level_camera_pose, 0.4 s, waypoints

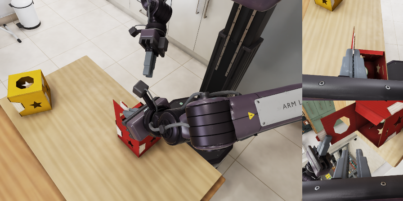R 14 495 491, -15 49 -86, 40 83 40, 12. L -37 496 336, -53 64 56, 72 -2 70, 0. Base. Camera 1495, 4 79 61, 100 -5 0
R503624373485549414540583540012 L491624334447564556572498570000 B500500500

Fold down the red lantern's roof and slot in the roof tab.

L495625338438563546570519568000
